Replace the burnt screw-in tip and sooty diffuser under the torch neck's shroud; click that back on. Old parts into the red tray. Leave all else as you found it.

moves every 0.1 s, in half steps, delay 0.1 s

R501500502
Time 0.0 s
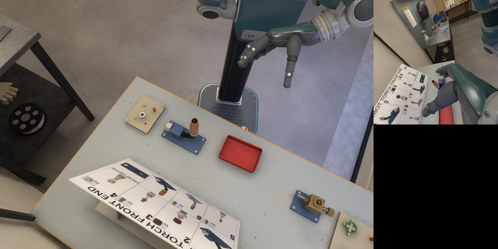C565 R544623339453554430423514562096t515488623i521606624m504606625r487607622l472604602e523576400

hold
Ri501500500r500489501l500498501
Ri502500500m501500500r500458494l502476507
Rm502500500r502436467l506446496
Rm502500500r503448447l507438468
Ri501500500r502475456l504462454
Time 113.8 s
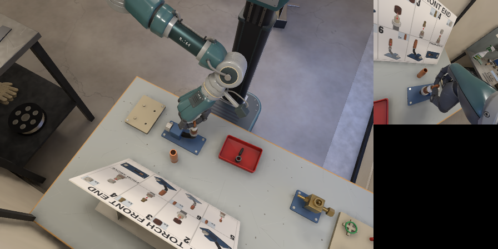C565 R504678330500600499402500479000t517535606i520555608m506545563r490542556l478541551e467606385

R502500503503536500500
hold
Ri500493497r500501499l500501500
R501500502500500500500t501506497i500494497
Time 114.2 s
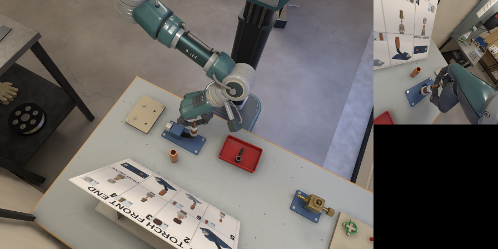C565 R504678331499600501400499495000t518535606i520555608m506545563r490542556l478541551e470607383

R501500502500498500500t501503499i500497499
R501500502499494498500t500499500i501500500r500499500l500499500
R501500502499492498500i501501500
R501500502500488500500t500498500i501502500
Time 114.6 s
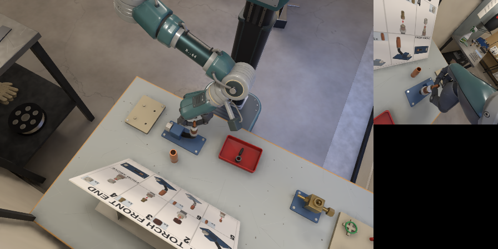C565 R504678331500600500400500492002t518533606i520555608m506545563r490542556l478541551e469607384

R500500500500460500500t500498500i500503500e484480515
R500500500500422500500t500495501i500504500
R500498500500398500500t500496500i499506500m500499505r500499504l501499504
R502496499499390498500i499505500m500498507r500499503l501499503e435474563
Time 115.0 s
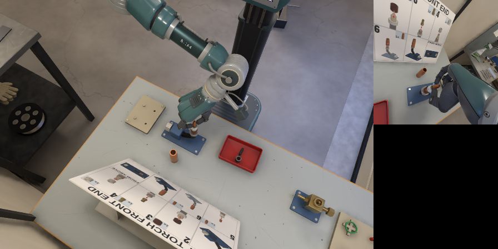C565 R504678330500600501415500447008t518529607i520560608m506544564r490541557l478541552e462603390

R502498496499388498500t499501500i498503500m500498508r500499507l500500504
R503498498499388498500t500502500m500500506l500499504e441484571
R504500499500392500500m500501504r500500503l500500503
R506498498499396498500m500501503r500500502e463482557
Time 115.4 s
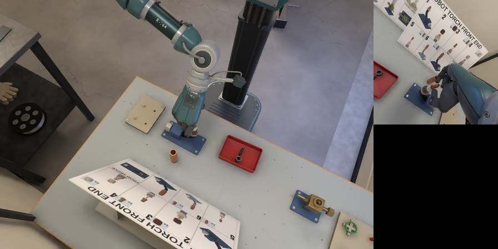C565 R504678330499600501478501403008t518530606i518563608m506543572r490540563l478540557e450599404

R506500498499408498500r500500502l501500502e481466539
R503498498499428498500
R503498498499444498500r500500502l500500501e503464508
R504500499500450497500l500499501
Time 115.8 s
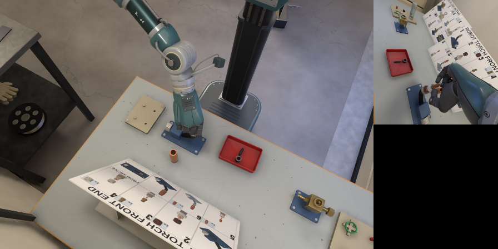C565 R504678330499600501532501405008t518531606i518563608m506543574r490540565l479540559e449592408

R504498499499450498500
R503498498500450500500e483542510
R504498499500448500500e474586512
R504500502500446500500
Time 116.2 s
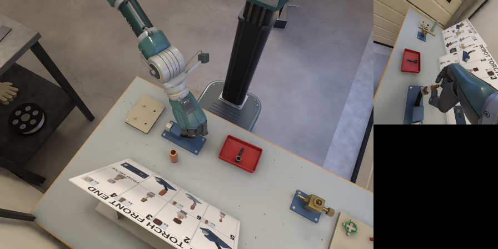C565 R504678329499600501563501422008t518531606i518563608m506543574r490540566l479539560e447598409

R504500502499444498500
R506498501499432498500
R506498501500416500500
R507500500500404500500
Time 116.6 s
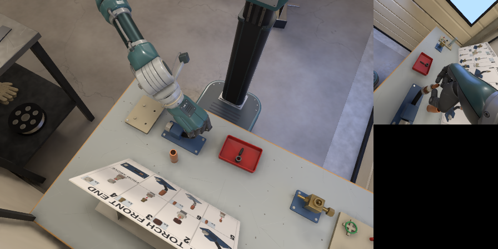C565 R504678329500600500592501461008t518531606i518563608m506543574r490540566l479539560e447612407

R508500501500396500500e550536436
R507500502500390500500
R505500504500388500500e575510420
R504502505500388500500
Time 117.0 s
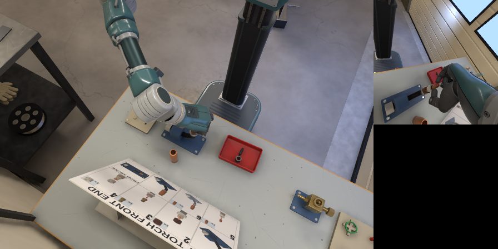C565 R505678329501600500594499535008t518531606i518563608m506543574r490540566l479539560e459618393

R502500503498390501500e582494429
R502498503500414503500
R501498502501454504500
R500500503
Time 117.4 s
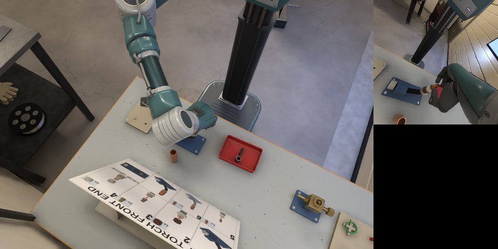C565 R506678330501600500558499581008t518531606i518563608m506543574r490540566l479539560e471617383

hold
hold
hold
Rt500503500i501497500
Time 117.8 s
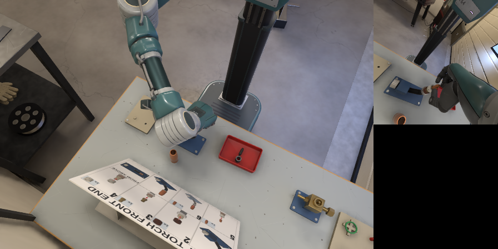C565 R505678330500600501558500582008t518531606i518563608m506543574r490540566l479539560e471617382

R503500500500502500500t500505500i501494500
R503500500500504500500
R503500500500504500500i500494500
R502498503498504501500t500497500i500494500
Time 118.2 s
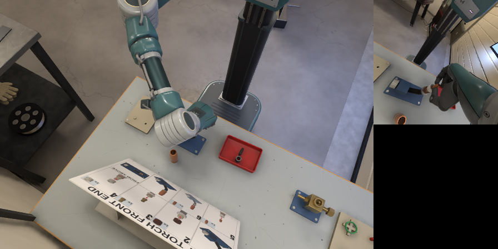C565 R505678330500600501559499581001t518535607i519557608m506543574r490540566l479539560e471617382

R502498503498504501500i500499499
R503500500500506500500t500501498i501498497r500500499
R503500500500506500500t500506497i501495496m500500497r500500497l501500498
R503500500500510500500t501508497i502493496l501500497
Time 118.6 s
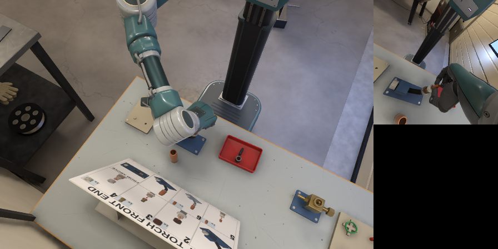C565 R505678330500600500562500578001t518534605i519556607m506544573r490540565l479539559e470617383

R503498500500520500500i501493497m500500497r500500497
R502498499500554500500t501507497i501492496m500500497r500500497l501500497e466500525
R500498497498588501500m500500497r500500497
R499498498498606501500m500500497r500500497l500500498e426500568
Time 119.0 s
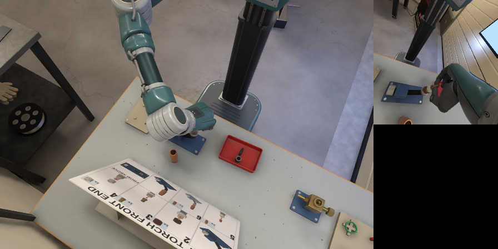C565 R505678329499600500586501551000t518535606i519555608m506544569r491540561l480539555e463617389

R499498498500610500500m500500497r500500497l500500498
R499498498500610500500e435486573
R500500500500608500500m500500497r500501498l500501498
R500500500500598500500e456460558
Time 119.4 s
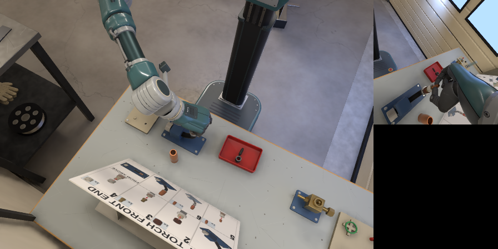C565 R505678329499600501597501476000t518535606i519555608m506544566r491540558l479539553e449614404

R500500500498588501500e474436542
R500500500498580501500m500501498r499501499l500501499
R500500503498568501500
R500500503500558500500e512428499
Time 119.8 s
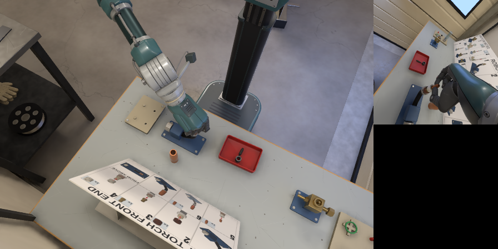C565 R504678329499600500569501427000t518535606i519555608m506544563r490541557l479541552e446601410

R500502503500554500500r500501499l500501499e514442495
R500500503501554502500e508474497
R501500504501558502500
R500500503500560500500r500501499
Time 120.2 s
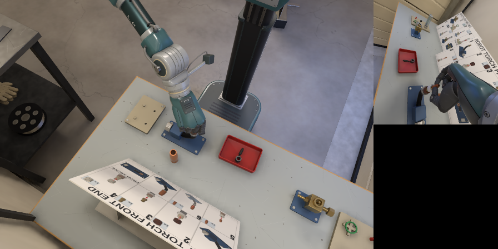C565 R504678329500600501536501407000t518535606i519555608m506545563r490542556l478541551e448594409

R500500503498562501500
R500500503498574501500
R500500503501592502500
R501500504500606500500e539518441
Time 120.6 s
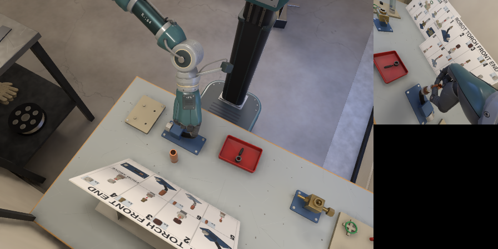C565 R504678330500600500484500401000t518535606i519555608m506545563r490543556l478542551e449599405

R501500504500610500500
R502500503501610502500e561514428
R502500503501610502500
R504500505501610502500
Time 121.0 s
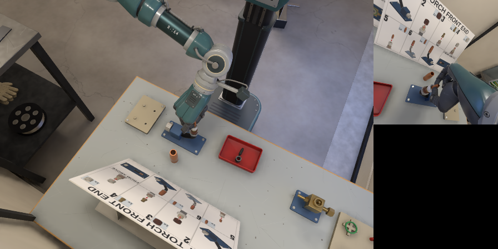C565 R504678330500600500419500442000t518535606i519555608m506545563r490543556l478542551e461603391

R504500505501610502500e563532444
R502500503503582500500
R502500503500540500500
R502500503500510500500
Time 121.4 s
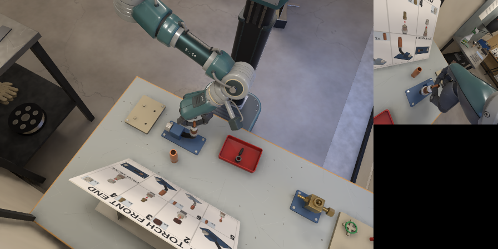C565 R504678331499600500400499495000t518535606i519555608m506545563r490543556l478542551e470607383

hold
Rt500506497
R501500502500498500500t500503499i501496498
R501500502500496500500t500499500i500499500
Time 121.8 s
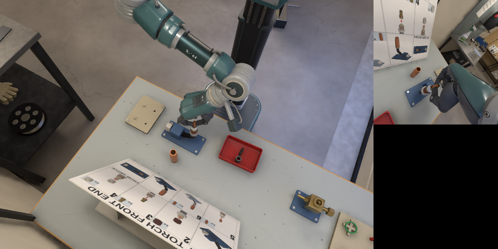C565 R504678331499600500400499495000t518535606i519555608m506545563r490543556l478542551e470608383

R501500502499492498500i500501500
R501500502499490498500t500498500i500502500
R500500500500464500500t500498500i500503500
R500498497500426500500t500496500i500504500
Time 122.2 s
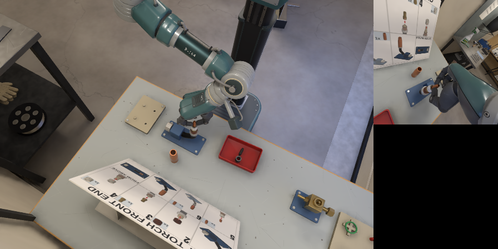C565 R504678330500600500402500482003t518532606i519557608m506545563r490543556l478542551e468607384

R499498498500398500500t500495500i499506500m500499505r500498503l501498502e442468550
R500498500500390500500t499497500m500500506r500498506l501498505
R502498499500388500500t499501500m500500506r500499505l500499504e437474569
R503500498499388498500m500500506r500500503l500499503e441482571
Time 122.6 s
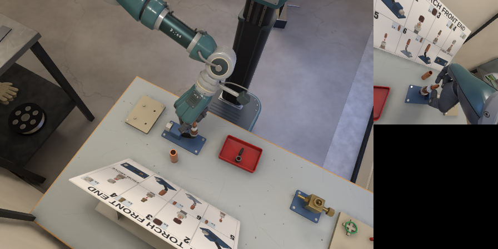C565 R503679330499600501440500420010t518529606i518563608m506544569r490541561l479540555e456601396

R505498496499392498500m500499505r500500502l500500502
R506496498499396498500m500500502r500500502e460476560
R506500498499406498500m500500502r500500502l500500502
R506498498499426498500r500500502e496464518
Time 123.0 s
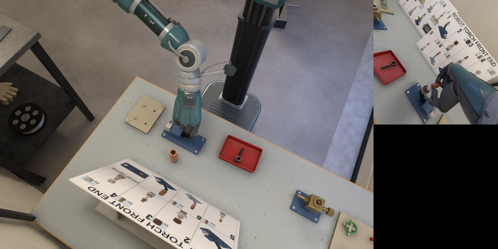C565 R504679330499600501510501400008t517530606i518563608m507544573r490541563l478539557e448596407

R504498499500442497500r500500502l500500502
R504498499500450497500r500500502e512462496
R503498498499452498500
R503498498498452501500l501500501e492524503
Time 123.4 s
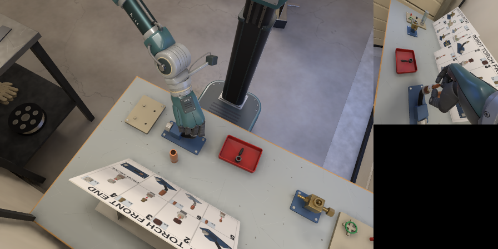C565 R504678329500600501547501411008t517530606i518563608m507543574r490541565l478539559e450589407

R504498499500450500500e477570512
R504500502502448499500e475592513
R504498502499448498500
R504498502499440498500
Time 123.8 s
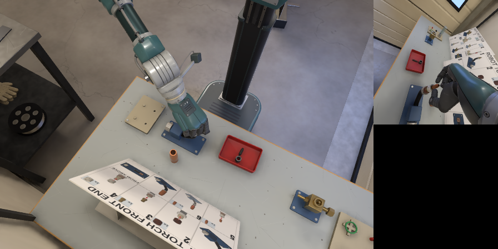C565 R504678329500600501575501433008t517530606i518563608m507543574r490541566l479539559e446603409

R506498501500426500500
R508500501500414500500
R507500502499402498500e542538442
R506500501499392498500
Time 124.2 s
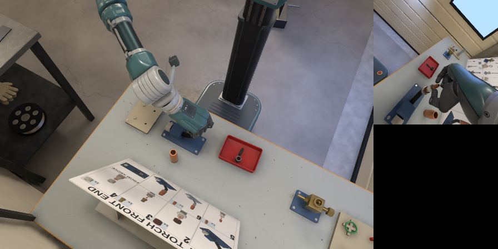C565 R505679329500600501599500486008t517530606i518563608m507543574r490541566l479539559e451614402

R504498502498388501500
R505500504498388501500e577506423
R504500505500390503500
R504500505501396502500
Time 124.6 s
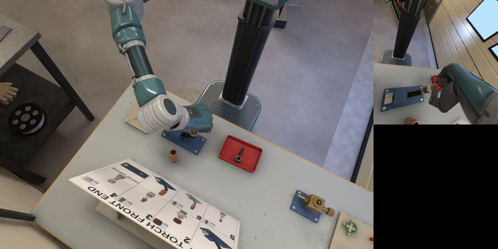C565 R505678330501600500579500561008t517530606i518563608m507543574r490541566l479539559e465616387

R502500503501432502500e555494460
hold
hold
R501500502500500503500
